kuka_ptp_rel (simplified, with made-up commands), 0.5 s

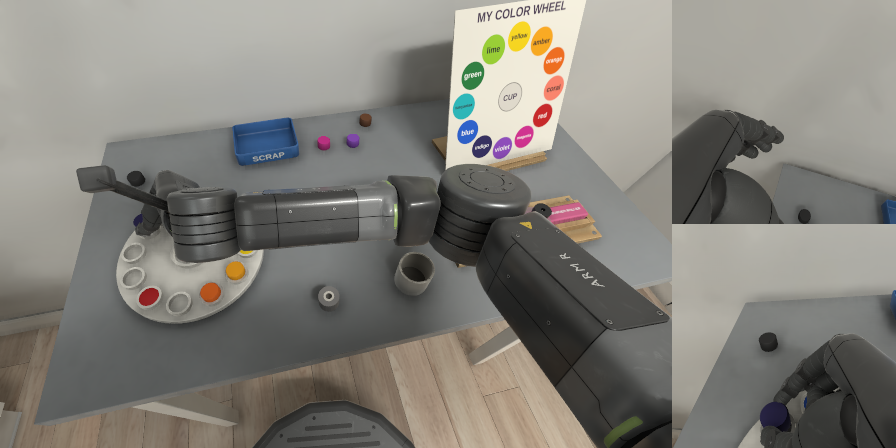R joints 80 -3 -87 94 24 -63 121, 462 266 42, 0 71 -71, 100 0 0, 10, tips 15 28 124, 16 62 126, 6 45 62, -10 43 56, -22 42 51. L joints 42 77 14 122 77 -87 84, 456 375 298, 45 -55 -70, -77 -64 0, 96, tips 15 12 123, 21 -106 124, 4 -106 125, -13 -107 122, -28 -104 102. Torso joints 184. Base. Camera 151 -2 455, 57 -5 -82, -7 -100 1

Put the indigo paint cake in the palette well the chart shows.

R: PTP_REL {A1 -1.25, A2 0.13, A3 -0.58, A4 -0.51, A5 -1.34, A6 0.83, A7 0.15}
R: GRIP(0.0)
L: PTP_REL {A1 0.03, A2 0.02, A3 -0.05, A4 -0.01, A5 0.00, A6 0.03, A7 0.01}
